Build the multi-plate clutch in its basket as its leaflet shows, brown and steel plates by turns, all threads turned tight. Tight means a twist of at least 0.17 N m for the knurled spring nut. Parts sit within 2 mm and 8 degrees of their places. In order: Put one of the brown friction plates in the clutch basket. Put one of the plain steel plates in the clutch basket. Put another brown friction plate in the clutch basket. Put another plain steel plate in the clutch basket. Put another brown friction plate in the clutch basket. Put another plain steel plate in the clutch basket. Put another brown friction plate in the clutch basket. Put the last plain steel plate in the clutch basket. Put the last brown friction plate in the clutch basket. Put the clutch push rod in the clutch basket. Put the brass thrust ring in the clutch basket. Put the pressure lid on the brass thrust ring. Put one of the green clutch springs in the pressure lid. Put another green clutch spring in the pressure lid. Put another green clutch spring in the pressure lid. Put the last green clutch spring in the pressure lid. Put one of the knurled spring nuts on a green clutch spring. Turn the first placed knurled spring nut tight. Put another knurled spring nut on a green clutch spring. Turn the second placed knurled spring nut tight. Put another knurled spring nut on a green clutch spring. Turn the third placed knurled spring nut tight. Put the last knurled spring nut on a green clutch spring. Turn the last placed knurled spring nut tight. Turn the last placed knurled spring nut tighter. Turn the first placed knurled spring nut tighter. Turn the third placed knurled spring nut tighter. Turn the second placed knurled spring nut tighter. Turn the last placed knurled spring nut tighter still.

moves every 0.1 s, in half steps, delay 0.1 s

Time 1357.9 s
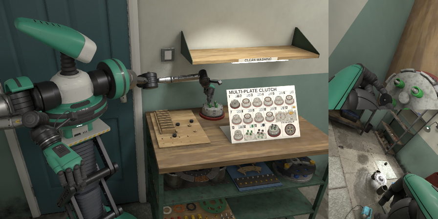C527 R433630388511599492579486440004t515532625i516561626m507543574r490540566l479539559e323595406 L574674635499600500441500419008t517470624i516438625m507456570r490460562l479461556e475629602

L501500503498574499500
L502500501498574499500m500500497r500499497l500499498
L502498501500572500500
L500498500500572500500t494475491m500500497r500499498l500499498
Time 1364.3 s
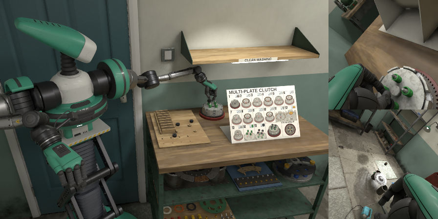C527 R433630388511599492579486440004t515532625i516561626m507543574r490540566l479539559e323594406 L575673634502600501401502511000t523450618i515437625m507457570r490459562l478460556e476627602

L490516508499414502500t490532505r500500502
L494518506499410502500t492529504m500500501l500500502
L501512503500410500500t498509501
L504500498501416498500t503491500
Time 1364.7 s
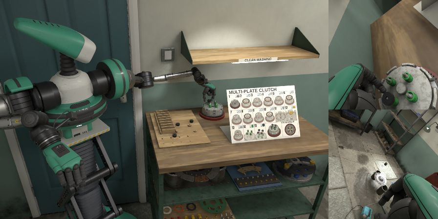C527 R432630388511599492579486440004t515532625i516561626m507543574r490540566l479539559e323595406 L573674636500600500410500457026t511486625i515432625m507457574r490460566l478460558e469629606

L502498497501446498500t504487499l501501501
L499498497500478500500
Lt502496500
L499500502t501498500
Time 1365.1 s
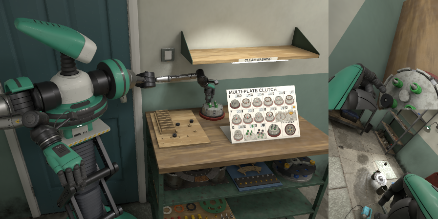C527 R433630388511599492579486440004t515532625i516561626m507543574r490540566l479539559e323595406 L574674635501600500434500425017t514476624i515432625m506457574r490460566l479461560e472628604

Li500501500
L502500501502500501500t500495500i500503500
Li500503500
Lt500501500i500504500
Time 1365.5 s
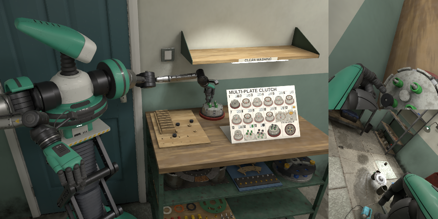C527 R433630388511599492579486440004t515532625i516561626m507543574r490540566l479539559e323595406 L574674635500600500434500425014t515474624i515433625m506457574r490460566l479461560e472628604

L500500500500502500500t500501500i500504501
L502502501500504500500
L500500500500506500500i500505500
L500500500500512500500i500507500
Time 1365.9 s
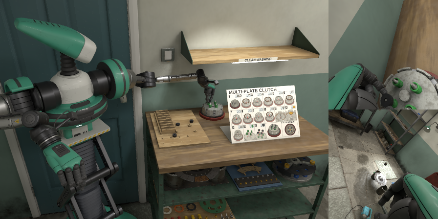C527 R433630388511599492579486440004t515532625i516561626m507543574r490540566l479539559e323595406 L574674635500600501433500426012t515474625i515437626m506457574r490460566l479461560e473628604

L500500500500520500500t500497499i500504499
L498500499499536502500t501488497i502512496m500500498r500500498l500500499
L498500499499552502500t502478493i504520491m500500497r500500497l500500497e483498509
L500498500498560499500t502474491i505527488m500500497r500500497
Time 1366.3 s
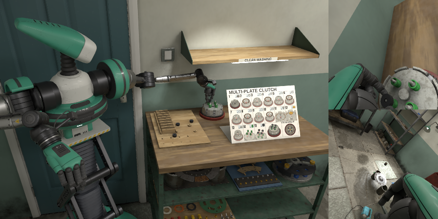C527 R433630388511599492579486440004t515532625i516561626m507543574r490540566l479539559e323595406 L574674635499600501422500437010t516473624i515439626m506456574r490460566l479461559e471629605

L500498500498562499500t500475492m500500497r500500497l501500497
L501498498500564500500t497475492m500500497r500500497
L501498498500564500500t494476492m500500497r500500497l501499498
L501498498500564500500t492476491m500500497r500500497l500500498
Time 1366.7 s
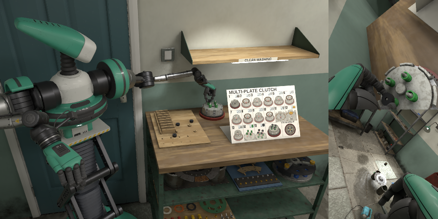C527 R433630388511599492579486440004t515532625i516561626m507543574r490540566l479539559e323594406 L574674636499600500403500475008t522471624i515439626m506456570r490460562l479461556e470628605

L501498498500560500500
L499498497500540500500m500500497r500499497l500500498
L499498497500518500500
Lt491476491m500500497l500499498
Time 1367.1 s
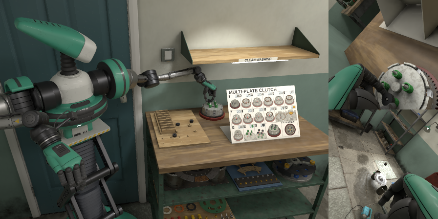C527 R433630388511599492579486440004t515532625i516561626m507543574r490540566l479539559e323594406 L574674636500600500401500513009t522471624i515439626m506456567r490460559l479461553e477626602

Li505527488m500500497r499499498
hold
hold
L499498497t493480493i504523490m500499500r500499500l500499500
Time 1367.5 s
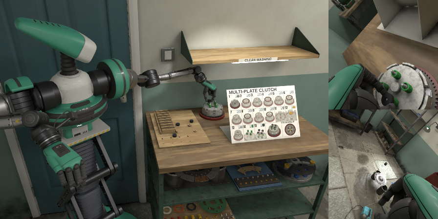C527 R433630388511599492579486440004t515532625i516561626m507543574r490540566l479539559e323594406 L574674635500600500401500515009t520472624i515439626m507456563r490458556l479460551e477625602

L499498497500500500500t497491498i502510497
L499498497500496500500t501500500i500499500m500500501r500501500l500501500
L499498497500484500500t501501500i500499500m500501500r500501500l500501500
L498500499500452500500t501501500i500499500e469536505
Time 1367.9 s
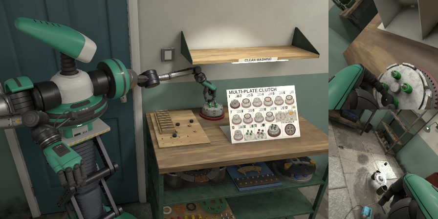C527 R433630388511599492579486440004t515532625i516561626m507543574r490540566l479539559e323594406 L574674635500600500401500514011t519473625i515438626m507455563r490458556l478459551e477626602

L498500499500422500500t501501500i500498500e470560491
L499500502501402498500t500504500i499496500m500500501l501500501e486564477
L499500502502392501500t498503500i500494499m500502503r500500502
L500500500502386501500t497501500i500496499m500501506r500501506l501501505
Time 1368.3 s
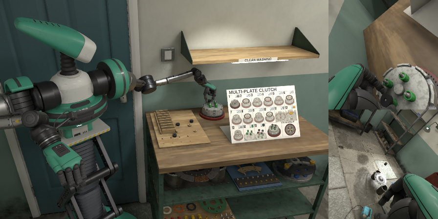C527 R432630388511599492579486440004t515532625i516561626m507543574r490540566l479539559e323594406 L574674635500600500406500466014t520475625i515435626m507456563r490459557l478460552e472636601

L502498501503382499500t496498500i500499500r500500505l500501504
L501498503503406499500m500500506r500500503
L498496503502450501500i500501500m500500502r500500502l500500502
Lm500500502r500500502
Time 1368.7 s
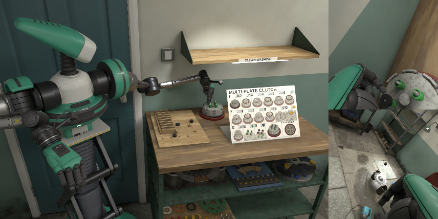C527 R433630388511599492579486440004t515532625i516561626m507543574r490540566l479539559e323594406 L574674635500600500457500410016t516475625i515431626m507458570r490459562l478461556e479635596

Lm500500502r500500502l501500502
Lr500500502l501500502
L500500500t499494500i500505500m499499503r500500502
L501502498l500500501
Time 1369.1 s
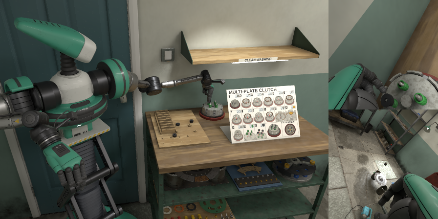C527 R432630388511599492579486440004t515532625i516561626m507543574r490540566l479539559e323594406 L574674636499600500463500407015t516475625i515432625m507458573r490459564l479461558e481634595

L501500498501502498500t500499500i500505500
L500500500i500506500
L499500502500504500500t501493499i501505499
Lt501482495i502513495m500500497r500500498l501499498
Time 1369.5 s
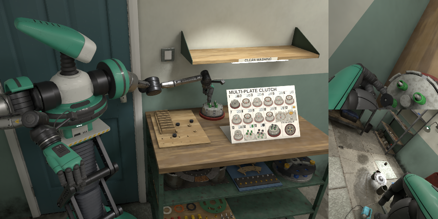C527 R433630388511599492579486440004t515532625i516561626m507543574r490540566l479539559e323594406 L574674635500600501462501408012t515474625i515437626m506457574r490459566l478461559e480634595

L500502500500508500500t502478493i503517493r500500497
L500500500500514500500m500500497r500500497l501500497
L500500500500526500500t503479493i503517494m500500497r500500497l500500498
L502500501500546500500t502478493i503519493m500500497r500500497l500500498
